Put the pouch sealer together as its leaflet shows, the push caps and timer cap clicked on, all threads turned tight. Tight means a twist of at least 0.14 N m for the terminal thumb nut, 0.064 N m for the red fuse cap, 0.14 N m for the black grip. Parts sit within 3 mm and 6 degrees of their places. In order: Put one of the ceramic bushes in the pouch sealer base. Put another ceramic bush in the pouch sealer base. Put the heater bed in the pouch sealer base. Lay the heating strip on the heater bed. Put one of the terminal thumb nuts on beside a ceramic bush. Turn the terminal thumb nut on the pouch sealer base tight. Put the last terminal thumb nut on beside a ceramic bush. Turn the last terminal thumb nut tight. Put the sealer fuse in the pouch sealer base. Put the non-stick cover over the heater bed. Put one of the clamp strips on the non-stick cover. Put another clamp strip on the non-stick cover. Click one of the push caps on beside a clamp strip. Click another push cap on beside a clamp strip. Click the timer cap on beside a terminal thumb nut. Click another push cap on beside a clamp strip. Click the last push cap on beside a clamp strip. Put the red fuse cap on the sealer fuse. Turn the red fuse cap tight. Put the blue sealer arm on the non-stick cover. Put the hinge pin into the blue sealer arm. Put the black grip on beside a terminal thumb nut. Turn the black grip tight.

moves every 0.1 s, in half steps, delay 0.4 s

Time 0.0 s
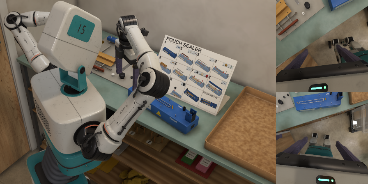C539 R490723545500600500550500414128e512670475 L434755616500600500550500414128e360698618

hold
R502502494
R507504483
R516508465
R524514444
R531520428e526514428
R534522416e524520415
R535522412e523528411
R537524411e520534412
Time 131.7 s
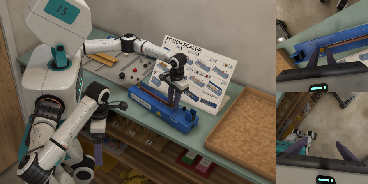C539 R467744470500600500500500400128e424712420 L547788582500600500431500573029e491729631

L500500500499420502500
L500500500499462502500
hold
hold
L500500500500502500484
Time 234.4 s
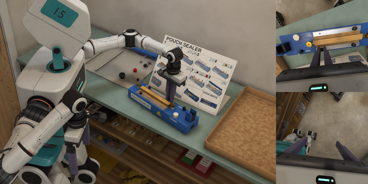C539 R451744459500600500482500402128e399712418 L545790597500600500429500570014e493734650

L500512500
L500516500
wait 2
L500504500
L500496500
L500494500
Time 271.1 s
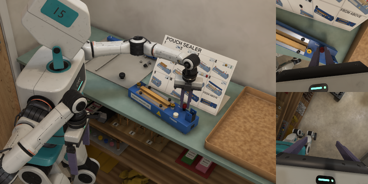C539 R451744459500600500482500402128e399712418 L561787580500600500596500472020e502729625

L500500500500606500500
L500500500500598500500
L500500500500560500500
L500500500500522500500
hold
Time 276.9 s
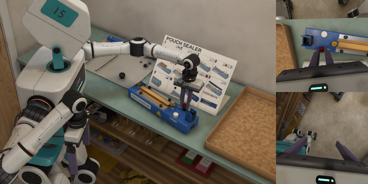C539 R451744459500600500482500402128e399712418 L561787580500600500417500555020e502730624

L500500500500604500500
L500500500500604500500
L500500500500604500500
L500500500500604500500
L500500500500604500500
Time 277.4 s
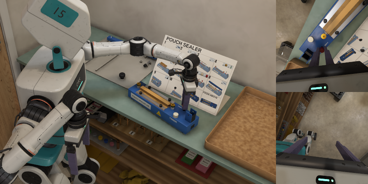C539 R451744459500600500482500402128e399712418 L561787580500600500501500600020e502730625

L500500500500604500500
L500500500500604500500
L500500500500602500500
L500500500500602500500
L500500500500604500500
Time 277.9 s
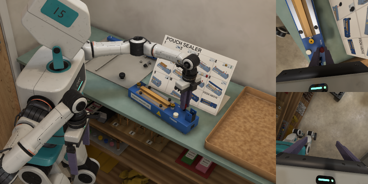C539 R451744459500600500482500402128e399712418 L561787580500600500584500554020e502729625

L500500500500604500500
L500500500500598500500
L500500500500562500500
hold
hold
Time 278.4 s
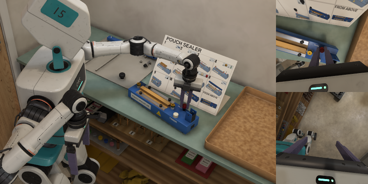C539 R451744459500600500482500402128e399712418 L561787580500600500591500459020e502729625

hold
L500500500500520500500
L500500500500536500500
L500500500500526500500
L498500499500510500500
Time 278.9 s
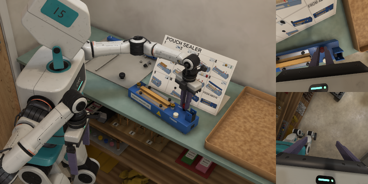C539 R451744459500600500482500402128e399712418 L561787580500600500563500423019e502729625

hold
L498500499
L498500499500502500526
hold
hold
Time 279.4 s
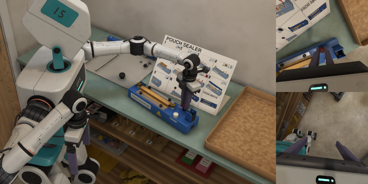C539 R451744459500600500482500402128e399712418 L562787580500600500550500413020e502729625

hold
hold
hold
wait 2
L500486500
L499470502500498500500
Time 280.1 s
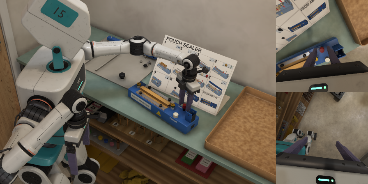C539 R451744459500600500482500402128e399712418 L561787580500600500549500413045e502729625

L494448507500490500500
L484436518500480500500
L466450547500474500500
L446476572500470500500
L437494584499470502500
L434500585499470502500
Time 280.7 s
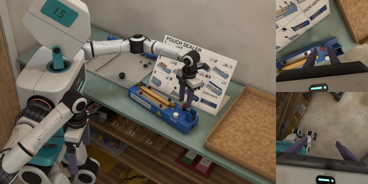C539 R451744459500600500482500402128e399712418 L561781580500600500552500414046e502726625

L439498585499468502500
L443496586499464502500
L446496589499464502500
L448496589501464504500
L450496588501462504500
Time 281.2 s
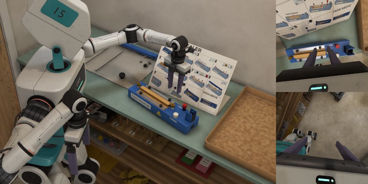C539 R451744459500600500482500402128e399712418 L547774599501600500573499431046e494725649

L454496589499462502500
L456494589499464502500
L460494591499464502500
L463494589502464501500
L464494590502464501500
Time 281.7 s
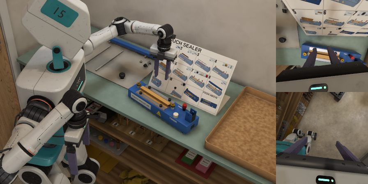C539 R451744459500600500482500402128e399712418 L533772623500600500592500460046e478727669

L466496592499464502500
L469498595499464502500
L471504596502462501500
L475510597502462501500
L479514596502464501500
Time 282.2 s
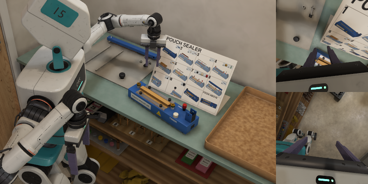C539 R451744459500600500482500402128e399712418 L522771647501600500600499494046e459728682

L483516597502464501500
L483518597500464500500
L485516600500464500500
L486516600502464501500
L490516601502464499500
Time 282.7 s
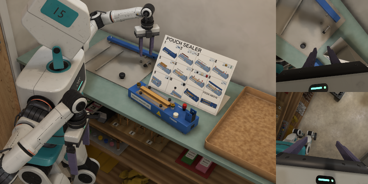C539 R451744459500600500482500402128e399712418 L514772674500600500595500530046e444729687

L494516602502464499500
L496518603502464501500
L500520596502464501500
L500524583502468499500
L499530554502480499500
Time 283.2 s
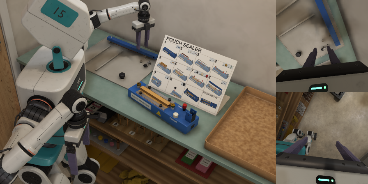C539 R451744459500600500482500402128e399712418 L510777701500600499579501561046e439729688

L501532525
L504524507
L502514501
L501506498
hold
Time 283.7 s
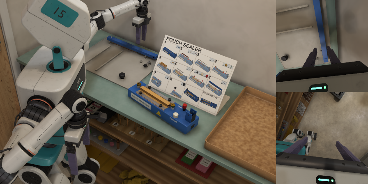C539 R451744459500600500482500402128e399712418 L509783725500600499558501581046e446730687

L502500501
hold
hold
L492506506
L479514515
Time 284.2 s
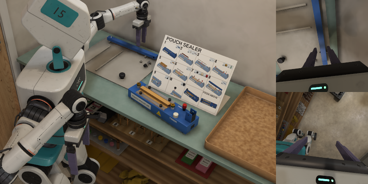C539 R451744459500600500482500402128e399712418 L509787725500600500558500582046e445730687

L461524528
L447534539
L445538541
L455538533500498500500
L476538518
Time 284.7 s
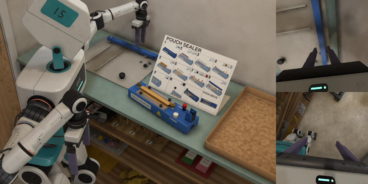C539 R451745459500600500482500402128e399712418 L507789727500600500558500582046e444730687

L492536506
L500526500
L500514500
hold
hold
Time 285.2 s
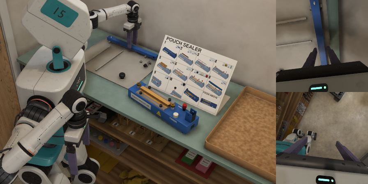C539 R451744459500600500482500402128e399712418 L495799736500600499557500582046e437729688

L500500500
hold
L500500500500500500472
hold
hold
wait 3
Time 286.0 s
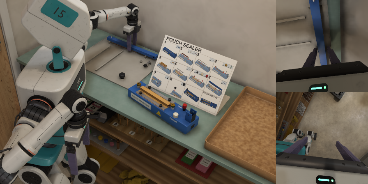C539 R451744459500600500482500402128e399712418 L495803736500600500557500582046e437730688

L500498500
L500488500
L501472498
L498446491
L491428481
L479440450500502500500
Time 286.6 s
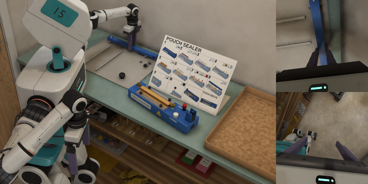C539 R451744459500600500482500402128e399712418 L495803736500600500557500582029e437730688

L468462420e426492506
L462478404498504501500
L464484399495504503500
L467486397
L471484396495504503500e456500494
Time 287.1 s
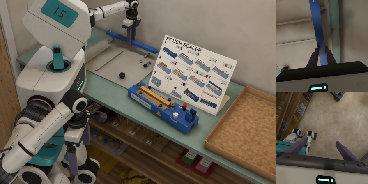C539 R451744459500600500482500402128e399712418 L493790730500600500558500582029e430727689

L477482396e466506495
L484480396495504503500
L488480395
L490482393495504503500
L499484392495504503500
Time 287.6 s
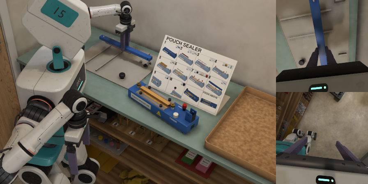C539 R451744459500600500482500402128e399712418 L484785703499600500560501580029e412726688

L509484393495504503500e535508508
L515486394495504503500e554512509
L521486394495504503500
L527486395
L535488398498504501500
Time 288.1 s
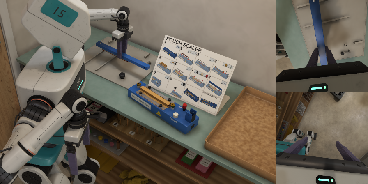C539 R451744459500600500482500402128e399712418 L481780675497600498562504578029e410725687

L543488400496506501500
L548486403495506503500
L553486409
L558488412498504501500
L563488416e608508456
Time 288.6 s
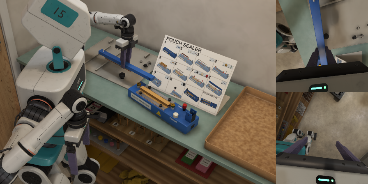C539 R451744459500600500482500402128e399712418 L487777647495600496564506576029e430728689

L568486419496504499500e599502449
L571486424e591500442
Re498502499 L574488427498502499500e582490438
L578488430498502501500e572478435
L581490433498502499500e562470436
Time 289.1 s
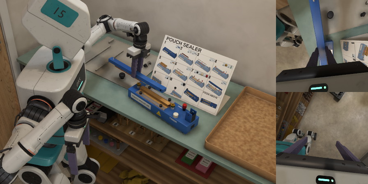C539 R451744459500600500482500402128e399712418 L503773622493600494567509574029e462731680

L579494439499504498500e553474436
L571500447e544484440
L547512467498502499500
L522524488
L506522500
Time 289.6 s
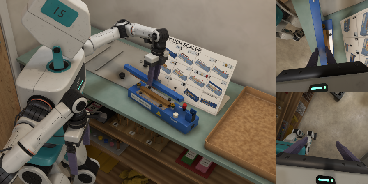C539 R451744459500600500482500402128e398712418 L523771602491599492568512572029e484727662

L501514502
L500508500
L500508500
hold
hold
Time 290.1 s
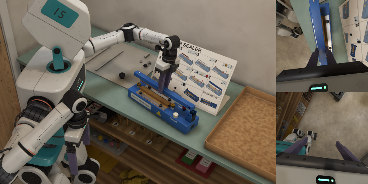C539 R451744459500600500482500402128e399712418 L534775594491599492570512571029e491727653

hold
L500502500
L500508500
L498510499
L499510502
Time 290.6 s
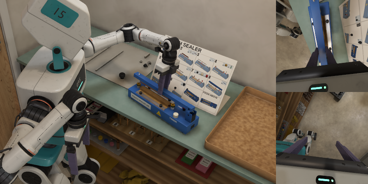C539 R451744459500600500482500402128e399712418 L534777594491599492570512571029e491728654

L503506505
L507502506
L505502504505500495500
L502504501509498490500
L500504500511498489500
